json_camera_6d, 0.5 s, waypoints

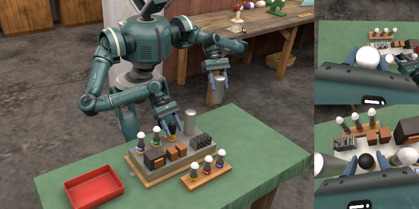R 74 114 1210, 40 91 -8, -81 31 -49, 55. L 271 -77 1216, 16 98 -9, -96 14 -23, 50. Base. Camera 879, 1 -84 -55
{"right": {"position": [0.074, 0.114, 1.210], "rotation": [0.423, -0.267, -0.866, -0.811, 0.313, -0.493], "gripper": 0.055}, "left": {"position": [0.271, -0.077, 1.216], "rotation": [0.218, -0.123, -0.968, -0.962, 0.137, -0.234], "gripper": 0.050}, "base": [0.000, 0.000, 0.000]}

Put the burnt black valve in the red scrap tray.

{"right": {"position": [0.074, 0.114, 1.210], "rotation": [0.423, -0.267, -0.866, -0.812, 0.313, -0.493], "gripper": 0.025}, "left": {"position": [0.271, -0.077, 1.216], "rotation": [0.218, -0.123, -0.968, -0.962, 0.137, -0.235], "gripper": 0.040}, "base": [0.000, 0.000, 0.000]}
